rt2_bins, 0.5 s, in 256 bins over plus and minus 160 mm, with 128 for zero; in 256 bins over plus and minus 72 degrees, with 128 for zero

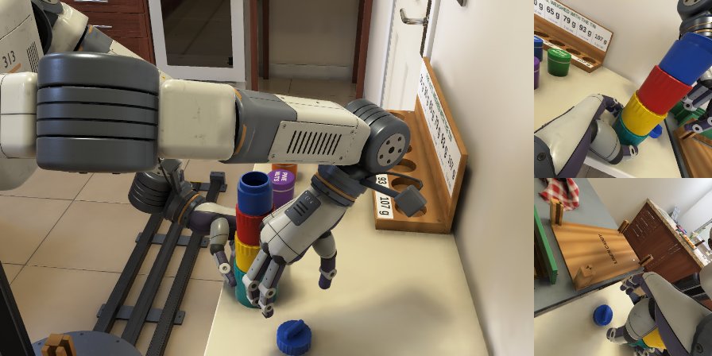R 535 -303 98, 0 0 -100, -91 -42 0, 74, tips 15 3 124, 24 91 125, 7 91 126, -10 40 66, -21 39 59. L 483 -198 36, 32 -83 -46, -93 -36 0, 58, tips 16 -10 124, 24 -84 125, 6 -84 125, -11 -43 56, -22 -42 51. Base. Camera 480 -784 582, 3 84 -54, 100 -4 0

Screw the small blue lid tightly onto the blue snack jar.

0 128 128 106 128 127 136 58 128 128 128 128 128 128 128 128 128 128 128 128 128 128 128 128 128 128 128 128 128 140 128 128 128 128 128 128 128 128 128 128 128 128 128 128 128 128 128 128
